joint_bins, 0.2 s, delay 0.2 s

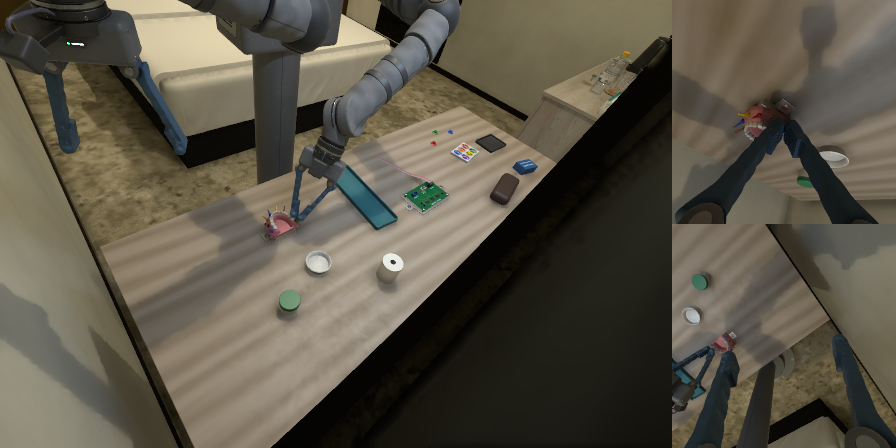R joints 88 -12 69 101 31 144 60, 442 -503 306, 0 0 -100, -43 -90 0, 124. L joints 91 -5 -119 81 -100 39 -158, 487 -219 46, 10 -46 -88, 84 51 -17, 1. Camera 896 -529 609, -45 49 -75, 60 79 16

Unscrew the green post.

128 128 128 128 128 128 128 255 124 130 134 128 119 134 207 0
